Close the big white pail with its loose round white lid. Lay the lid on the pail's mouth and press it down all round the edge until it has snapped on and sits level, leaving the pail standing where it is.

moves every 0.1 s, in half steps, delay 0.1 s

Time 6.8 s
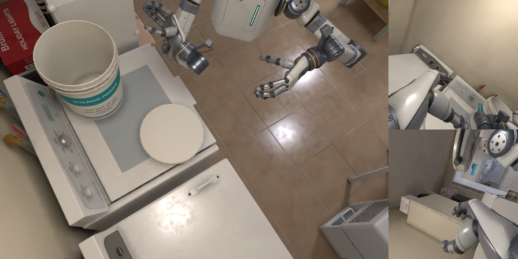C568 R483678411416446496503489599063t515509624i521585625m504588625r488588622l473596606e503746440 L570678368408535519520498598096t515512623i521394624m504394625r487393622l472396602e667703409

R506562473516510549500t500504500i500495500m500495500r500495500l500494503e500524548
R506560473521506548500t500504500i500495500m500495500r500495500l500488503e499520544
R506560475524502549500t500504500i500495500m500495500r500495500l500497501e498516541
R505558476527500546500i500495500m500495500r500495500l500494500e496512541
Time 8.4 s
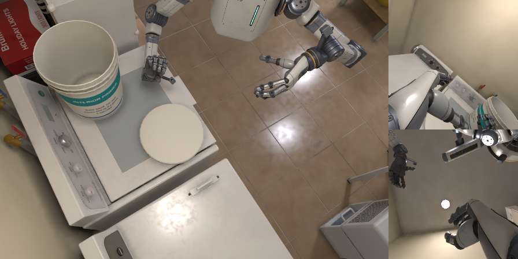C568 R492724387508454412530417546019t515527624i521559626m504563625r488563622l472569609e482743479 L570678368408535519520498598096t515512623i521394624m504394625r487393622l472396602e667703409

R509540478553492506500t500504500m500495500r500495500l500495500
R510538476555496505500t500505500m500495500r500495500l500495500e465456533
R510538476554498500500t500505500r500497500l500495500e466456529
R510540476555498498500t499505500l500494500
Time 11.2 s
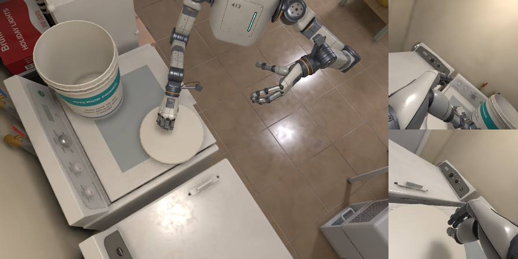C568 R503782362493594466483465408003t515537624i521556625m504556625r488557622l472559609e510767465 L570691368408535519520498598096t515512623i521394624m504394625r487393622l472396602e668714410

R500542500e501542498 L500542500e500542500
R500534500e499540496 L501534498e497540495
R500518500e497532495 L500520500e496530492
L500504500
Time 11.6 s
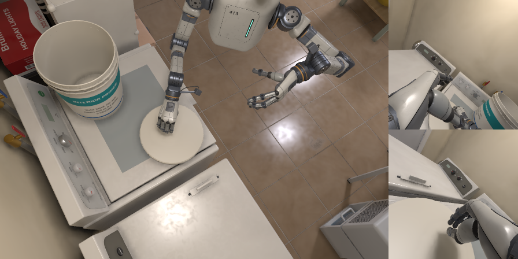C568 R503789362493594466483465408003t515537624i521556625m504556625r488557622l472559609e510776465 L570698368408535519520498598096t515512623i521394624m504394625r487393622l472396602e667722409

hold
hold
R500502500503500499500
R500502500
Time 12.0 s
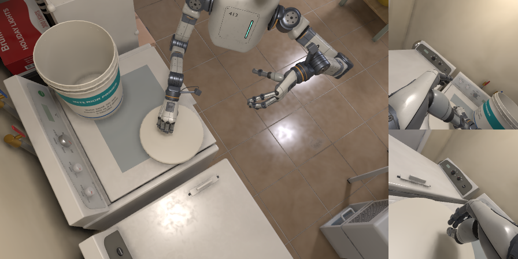C568 R503789362494594466483466408003t515537624i521556625m504556625r488557622l472559609e510776464 L570697368408535519520498598096t515512623i521394624m504394625r487393622l472396602e667722409

R500520500
R499548502e490498518
R501558503e483498520
R501552503
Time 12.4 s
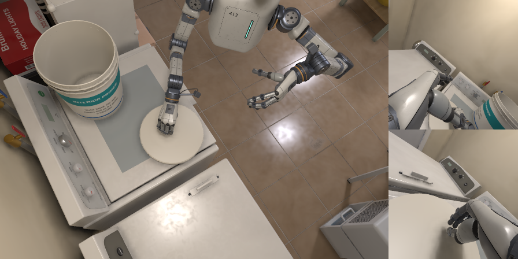C568 R502796362494594467483466407003t515537624i521556625m504556625r488557622l472559609e509776466 L570697368408535519520498598096t515512623i521394624m504394625r487393622l472396602e667722409

R501542503
R501544503
R515542511t500491503
R538538525t500487505
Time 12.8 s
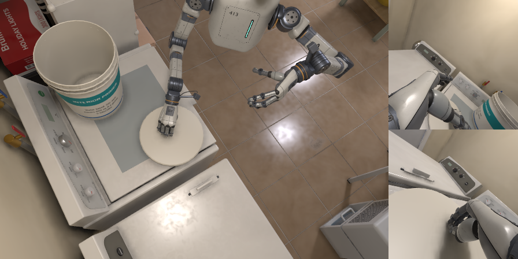C568 R503800362493593464483463409000t515548620i521558626m504557625r488557622l472559609e509776469 L570697368408535519520499598096t515512623i521394624m504394625r487393622l472396602e667722409

R560536537t500488505e519506533
R568536544509498497500t501494502i499495498m500497499e503500537
R564536545t501500500i499491497m500494498e508500534
R564534543t502501499e511500533
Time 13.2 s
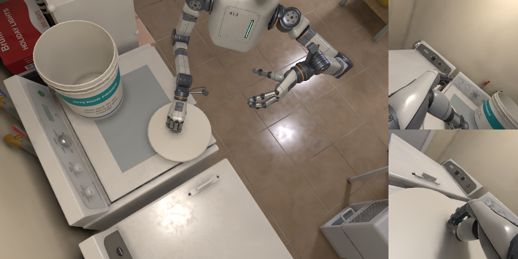C568 R515800369493593463484462409000t515550620i521558625m504559625r488557622l472559609e512777475 L570697368408535519520498598096t515512623i521394624m504394625r487393622l472396602e667722409

R566534544t502504498i500489496m501493498e515500532
R564534545t502506497i500488496m501492498e512500529
R564532545t502507497e513500527
R564532545t502508497i499488496e510500522
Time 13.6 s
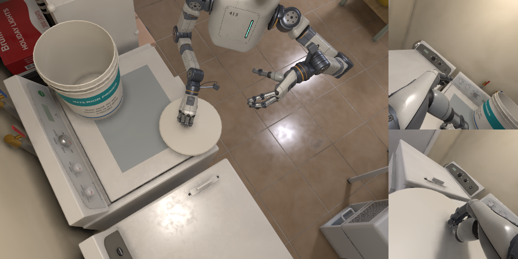C568 R526800375493593463483462409000t515550619i521557625m504558624r488557622l472559609e514777480 L570698368408535519520498598096t515512623i521394624m504394625r487393622l472396602e667722409

R550532534t502507497e506498514
R525532520t500487505i499500500m500499501e500498506
hold
hold
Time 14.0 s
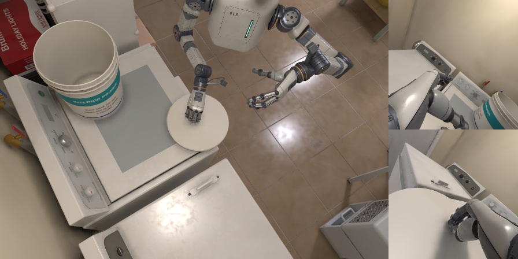C568 R533800380493593463483462409000t515550620i521558626m504558625r488557622l472559609e515776483 L570697368408535519520498598096t515512623i521394624m504394625r487393622l472396602e667722409

Rt501485505m500498501
Rt501482506m500497501e488498498
Rt501479506e466496489
R503534509t501477506e453492483
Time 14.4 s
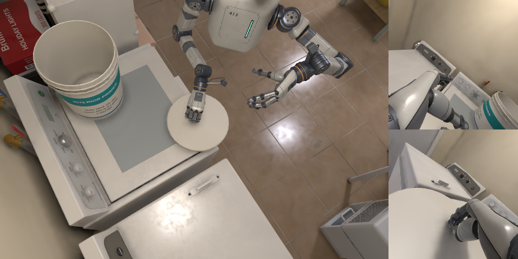C568 R533800380493593463483462409000t514549620i521558626m504557625r488557622l472559609e514776482 L570697368408535519520498598096t515512623i521394624m504394625r487393622l472396602e667722409

Rt502475507e450490480
R501524504t502462505i500508499m500509501r500510500l500510500e457490476
R496498492t503445502i500519499m501519501r500519500l500519500e474494469
R496468486506500500500t504440500i500520500m501527500l500518500
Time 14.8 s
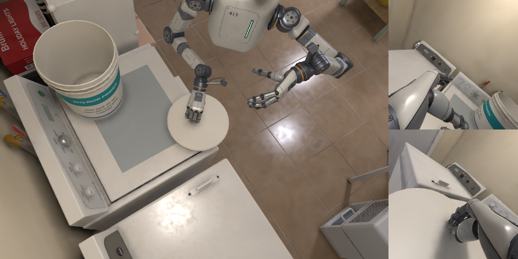C568 R533798378494593464483464408014t517536623i521566625m504565626r488566622l472568610e503774476 L570698368408535519520498598096t515512623i521394624m504394625r487393622l472396602e667722409

R501452498497502501500t503450497m500516499r500512500l500513500
R508454515486504504500t500473495m500505499r500507500l501507500
R513470527475506507500t498510502
R516492534468506509500t497523504
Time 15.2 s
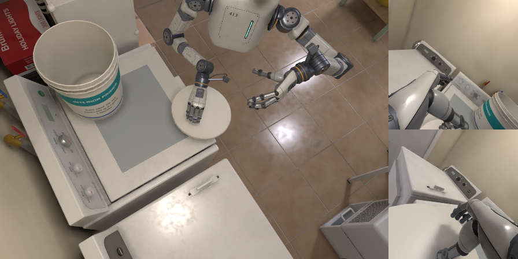C568 R534790380491591459482458411076t519488620i521579625m504580625r488579622l472582610e503774475 L570697368408535519520498598096t515512623i521394624m504394625r487393622l472396602e667722409

R518500537464506508500t498523503
R520502538464506508500e520490565
R518506537465506510500t498507500e516490551
R518506537465506510500t499502500
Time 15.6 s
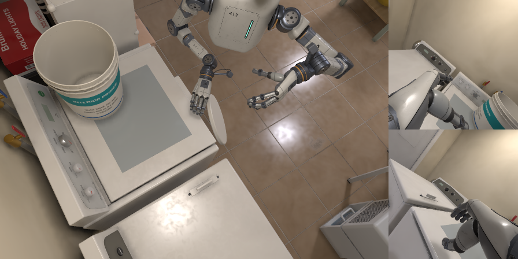C568 R537789388482574435481433428050t516514624i521579625m504579625r488580622l473582610e509773493 L570697368408535519520498598096t515512623i521394624m504394625r487393622l472396602e667722409

R518504537466506508500
R520502544465506510500
R523500553465506510500
R526496565466504508500
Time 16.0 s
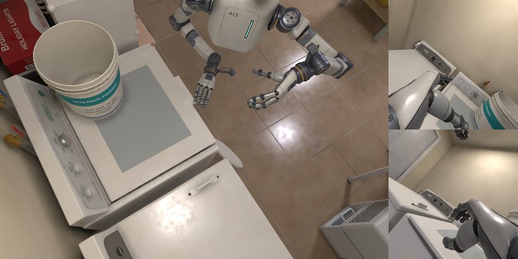C568 R541789397474553420484415449050t515514624i521579625m504579625r488580622l473582610e510771498 L570697368408535519520498598096t515512623i521394624m504394625r487393622l472396602e667722409

R529492580468502509500
R532492594472500508500
R532496600474500509500
R528512586476502509500
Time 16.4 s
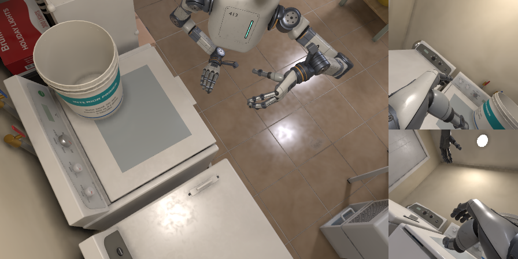C568 R548787414471535411489406467050t515514624i521579625m504579625r488580622l473582610e511770501 L570697368408535519520498598096t515512623i521394624m504394625r487393622l472396602e667722409

R517548553477502507500
R504576520481502507500
R497584501484502505500
R492574487486502504500
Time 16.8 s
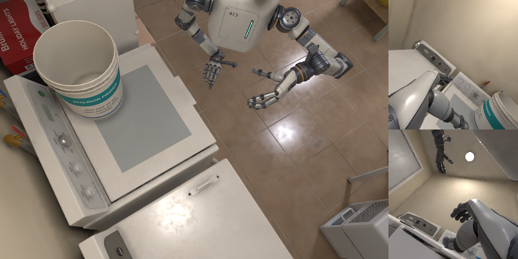C568 R551798424469518407494402483050t515514624i521579625m504579625r488580622l473582610e517772499 L570698368408535519520498598096t515512623i521394624m504394625r487393622l472396602e667722409

R484546457
R476522430497500501500
R471508418
R471502420
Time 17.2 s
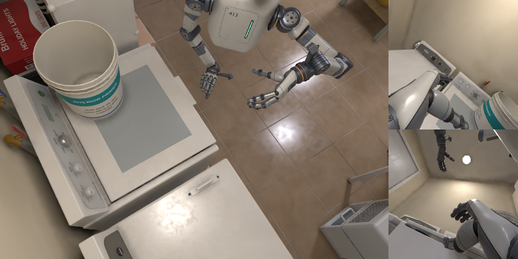C568 R547806413469511406496401489050t515514624i521579625m504579625r488580622l473582610e523776487 L570698368408535519520498598096t515512623i521394624m504394625r487393622l472396602e667722409

R474500429500502500500
R479500439
R484500451
R488502465
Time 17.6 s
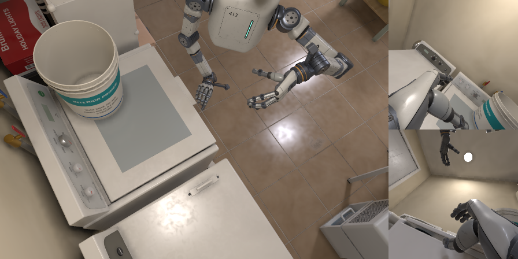C568 R542806397469511406496401490050t515514624i521579625m504579625r488580622l473582610e522778477 L570698368408535519520498598096t515512623i521394624m504394625r487393622l472396602e667722409

R495502484
R499500496
hold
hold
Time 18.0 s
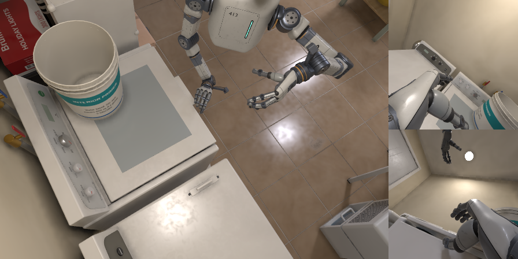C568 R541806395469511406496401489050t515514624i521579625m504579625r488580622l473582610e522778475 L570698368408535519520498598096t515512623i521394624m504394625r487393622l472396602e667722409

hold
hold
R517524533517504512500t500494500i500506500m500506500r500506500l500506500 L518522503502504488500
R534548565535508523500 L534542504506506475500
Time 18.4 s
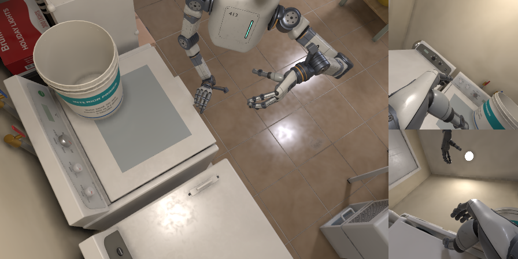C568 R541807395468512406497401488050t515514624i521579626m504580625r488580622l473583610e521778475 L570698368409536520520498598096t515512623i521394624m504394625r487393622l472396602e667722409

R538556581541506530500 L542548505507506471500
R531554581543504530500 L541548504507506471500
R521556582544502533500l499502499 L539550504505508470500
R512556581547500538500 L540550506505508470500
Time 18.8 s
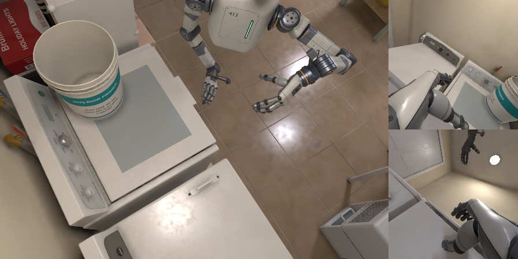C568 R549821415457535417519413454061t515509624i521585625m504585625r488586622l473588610e523776490 L580711369421555527524487596096t515512623i521394624m504394625r487393622l472396602e671720413

R505548579545498543500 L540550506507508471500
R501540571541496544500 L541550504508506469500
R494532559535494549500l500502499 L539550504506506468500
R488524545532494552500 L538548506505508470500
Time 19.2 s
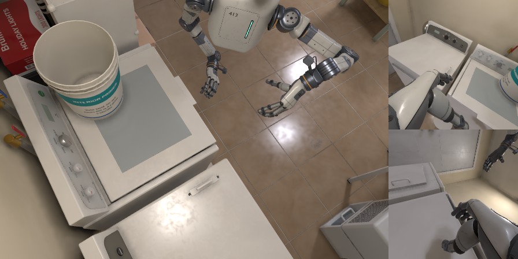C568 R548831431445543428545443431062t515508624i521585625m504585625r488586622l473586610e522772500 L590722371437570533524477594096t515512623i521394624m504394625r487393622l472396602e672718415

R485518535529492555500e497484530 L538550506507508471500
R485512527524490556500e500486527 L539550504507508471500
R484508524522488557500 L539550504505508470500
R485506522520488557500 L538550506505506470500
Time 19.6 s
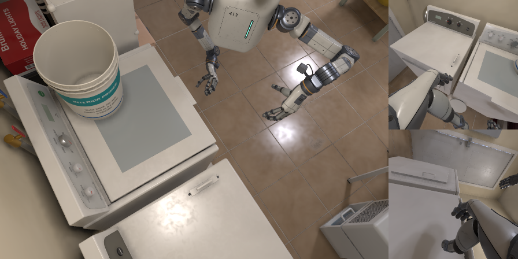C568 R545833438433530432566481427062t515508624i521585625m504585625r488586622l473585610e521769506 L599734372456580540524467591096t515512623i521394624m504394625r487393622l472396602e672718415

R485504521520486557500 L538550506505506470500
R486502519520484557500 L538552506505508470500
R488502517518484556500 L538552506507508471500
R489500515518484558500 L536548505507506471500
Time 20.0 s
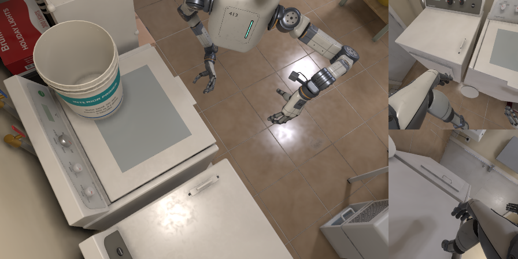C568 R542833441431514429572517433062t515508624i521585625m504585625r488586622l473585610e520767509 L607744373474585545520459589096t515512623i521394624m504394625r487393622l472396602e672719415

R491498516518482558500 L522530503503504482500
R491496514516480555500
R495496511514478555500
R495496509514478557500e505488516
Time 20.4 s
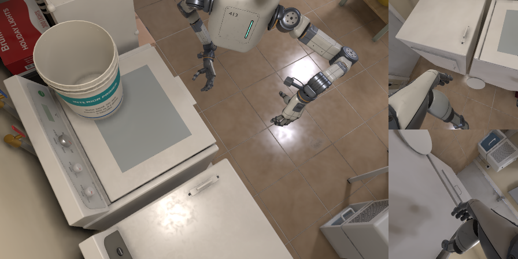C568 R540832444439495421564555447062t515508624i521585625m504585625r488586622l473585610e519765512 L611749374484586548518455587096t515512623i521394624m504394625r487393622l472396602e672720415

R497496510514478557500e507488517 L500500500
R498496506512476556500e504488514
R497496503512476556500
R495496503512476556500
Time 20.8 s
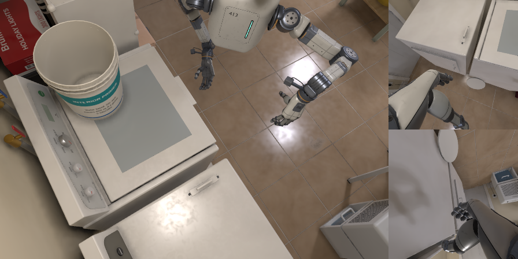C568 R540831445462480410538586465062t515508624i521585625m504585625r488586622l473585610e520762516 L611749374484586548518455587096t515512623i521394624m504394625r487393622l472396602e672720415

R496496501510474555500
R498496499510474555500
R499496497509474553500
R501498498508472555500
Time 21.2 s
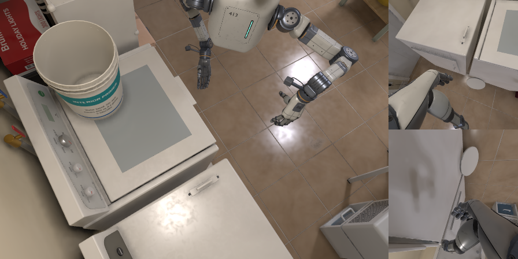C568 R541830445489477403504597476062t515508624i521585625m504585625r488586622l473585610e520760518 L611749374484586548518455587096t515512623i521394624m504394625r487393622l472396602e672720415

R501500498508472555500
R503498497508474555500
R503500497506472554500e497496503
R505502497506470554500
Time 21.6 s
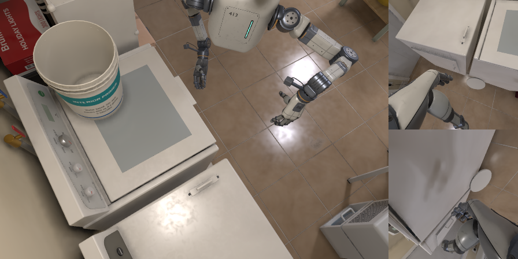C568 R542830444514483402472594479062t515508624i521585625m504585625r488586622l473585610e521758519 L611749374484586548518455588096t515512623i521394624m504394625r487393622l472396602e672720415

R503502497504472556500e490500499
R505502497504472556500
R503504497504472556500e494500500
R505504497503474551500
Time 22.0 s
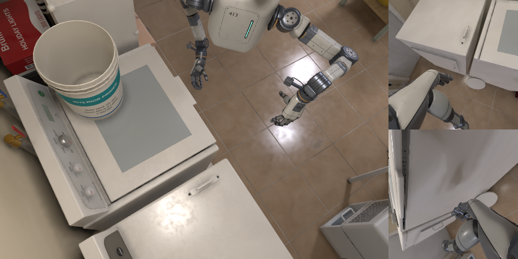C568 R544831444541500409437573472062t515508624i521585625m504585625r488586622l473585610e519758520 L611749374484586548518455588096t515512623i521394624m504394625r487393622l472396602e672720415

R503504497503484532500
hold
hold
hold
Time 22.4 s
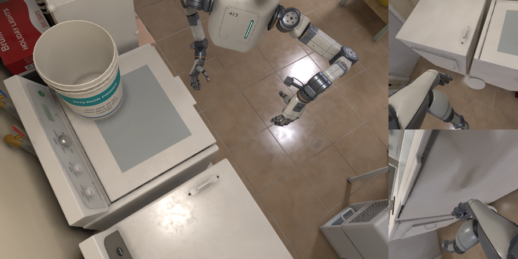C568 R545832444546508412429563468062t515508624i521585625m504585625r488586622l473585610e519758520 L611749374484586548518455588096t515512623i521394624m504394625r487393622l472396602e672720415

L500502500
R500506500e490508497 L500506500e501504498
R500514500e490516497 L500514500e499512497
R500520500500498500500e496522499 L500520500e499520497
R500524500e500526500 L500526500e498526499
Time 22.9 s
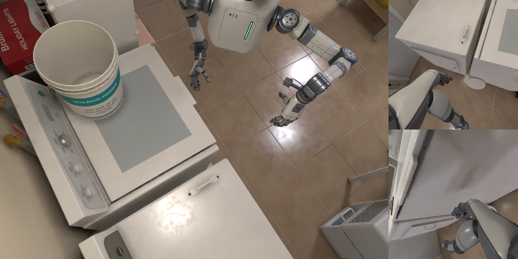C568 R545835444547507412430564468062t515508624i521585625m504585625r488586622l473585610e518761519 L611752374484586548518455587096t515512623i521394624m504394625r487393622l472396602e672722415

R499532502e500532500 L500532500e498534499
R500540500e501540498 L500538500e500538500
R500544500e501544496 L500544500e500538500
R500550500e502548492 L500550500e501540503
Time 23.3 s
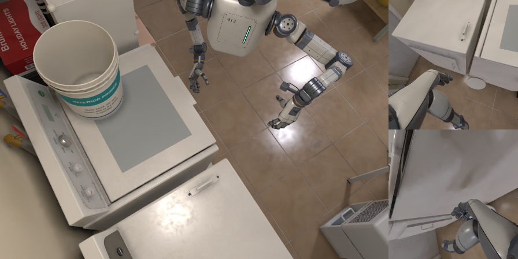C568 R545844444547507412430564468062t515508624i521585625m504585625r488586622l473585610e518769519 L611760374484586548518455587096t515512623i521394624m504394625r487393622l472396602e672730415

R500544500e501544496 L500544500e500540500
R500540500e500540500 L500540500e500538500
R500538500e499540502 L500538500e500540500
R500542500e501542498 L500542500e500542500
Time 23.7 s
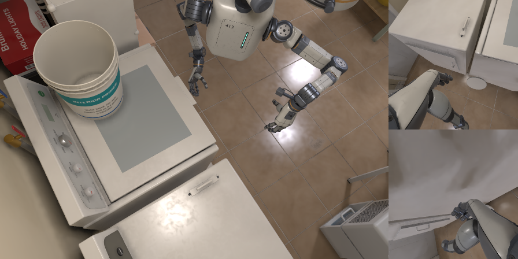C568 R545852444547507412430564468062t515508624i521585625m504585625r488586622l473585610e518776518 L611769374484586548518455587096t515512623i521394624m504394625r487393622l472396602e672737415

R500540500e500540500 L500540500e500540500
R500540500e502540501 L500540500e500540500
R500536500e501538503 L500538500e500538500
R500540500e500540500 L500540500e500540500
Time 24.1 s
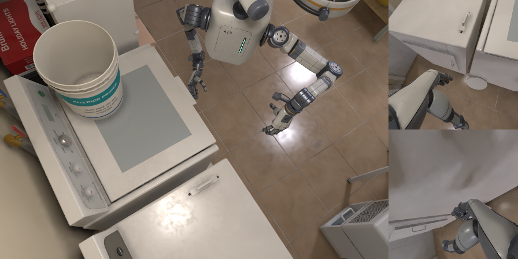C568 R545862444547507412430564468062t515508624i521585625m504585625r488586622l473585610e518787518 L611779374484586548518455587096t515512623i521394624m504394625r487393622l472396602e672748415

R500540500e500540500 L500538500e500540500
R500538500e500540500 L500538500e500540500
R500538500e500538500 L500538500e500538500
R500538500e500538500 L500538500e500538500
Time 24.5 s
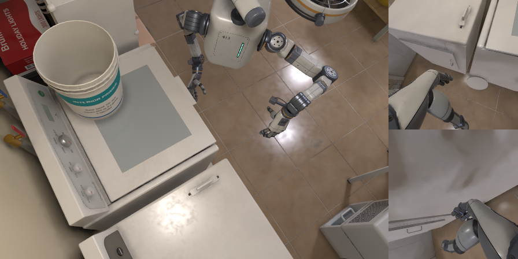C568 R545869444547507412430564468062t515508624i521585625m504585625r488586622l473585610e518794518 L611786374484586548518455588096t515512623i521394624m504394625r487393622l472396602e672754415

R500538500e500540500 L500540500e500538500
R500538500e500540500 L500540500e500538500
R500540500e500540500 L500538500e500540500
R500538500e500540500 L500538500e500540500
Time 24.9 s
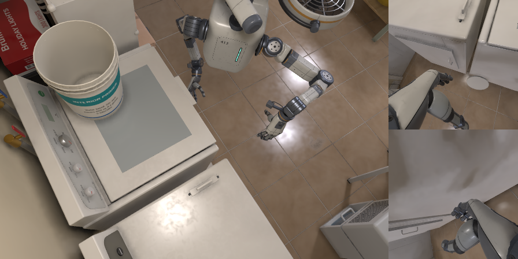C568 R545879444547507412430564468062t515508624i521585625m504585625r488586622l473585610e518804518 L611796374484586548518455588096t515512623i521394624m504394625r487393622l472396602e672765415

R500538500e500540500 L500538500e500540500
R500540500e500540500 L500540500e500540500
R500542500e501542498 L500542500e500540500
R500542500e501542498 L500542500e500540500
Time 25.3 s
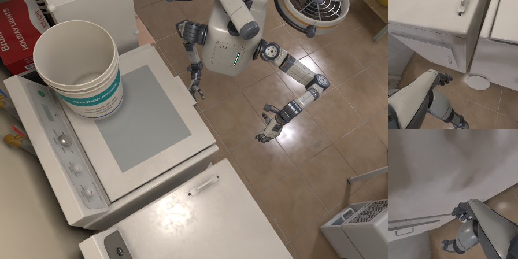C568 R545888444547507412430564468062t515508624i521585625m504585625r488586622l473585610e518813518 L611805374484586548518455588096t515512623i521394624m504394625r487393622l472396602e672774415

R500538500e502540501 L500538500e500538500
R500538500e501538503 L500538500e500538500
R500540500e500540500 L502540501e500540500
R500538500e500540500 L502538501e500540500
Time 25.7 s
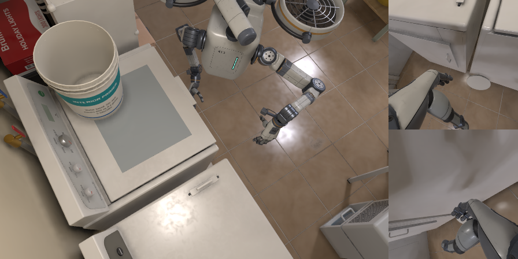C568 R545895444547507412430564468062t515508624i521585625m504585625r488586622l473585610e518820518 L611812374484586548518455587096t515512623i521394624m504394625r487393622l472396602e672780415

R500540500e500542500 L500540500e500540500
R500542500e500542500 L498540499e499540497
R500542500e500542500 L500542500e499542497
R500542500e500542500 L500544500e500542500
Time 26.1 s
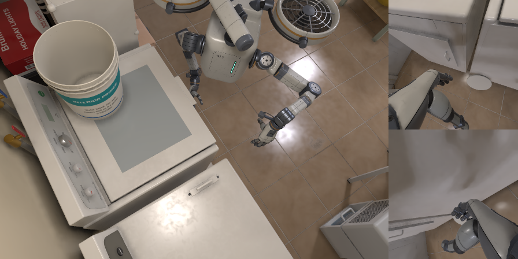C568 R545905444547507412430564468062t515508624i521585625m504585625r488586622l473585610e518831518 L611822374484586548518455587096t515512623i521394624m504394625r487393622l472396602e672791415

R500540500e500540500 L500540500e500540500
R500540500e500540500 L500538500e500540500
R500538500e500540500 L500538500e498540499
R500540500e500540500 L500540500e500540500
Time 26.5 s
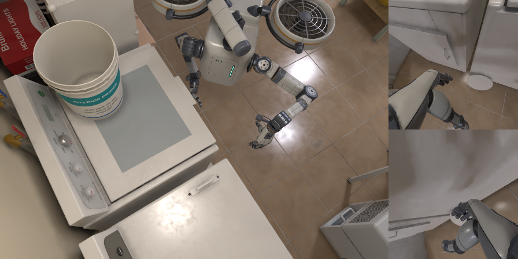C568 R545914444547507412430564468062t515508624i521585625m504585625r488586622l473585610e518840518 L611831374484586548518455587096t515512623i521394624m504394625r487393622l472396602e672800415

R500538500e499540502 L500540500e500538500
R500540500e499540502 L500540500e501542498
R499538502e499540502 L500538500e499542497
R500532500e498534506 L500532500e499540497
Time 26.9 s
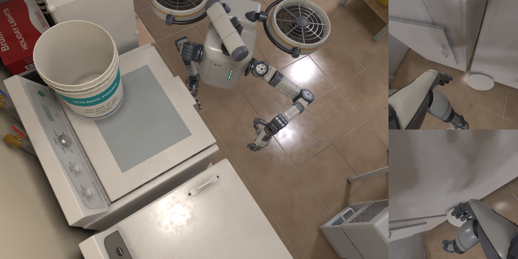C568 R545923444547507412430564468062t515508624i521585625m504585625r488586622l473585610e518848519 L611840374484586548518455587096t515512623i521394624m504394625r487393622l472396602e672809415

R500526500e500530506 L500526500e499534497
R498520499e501522504 L500520500e499524497
R500512500e500512500 L500512500e499512497
R500506500
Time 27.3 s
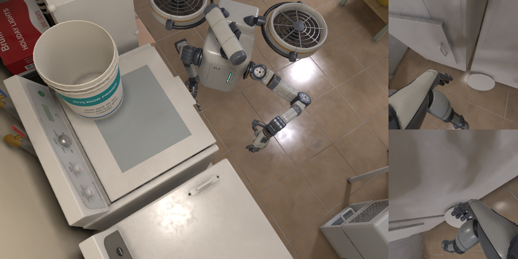C568 R545927444547507412430564468062t515508624i521585625m504585625r488586622l473585610e518852520 L611844374484586548518455588096t515512623i521394624m504394625r487393622l472396602e672814415

hold
hold
hold
R500502500 L500504500
R500508500e502510501 L500510500e500508500
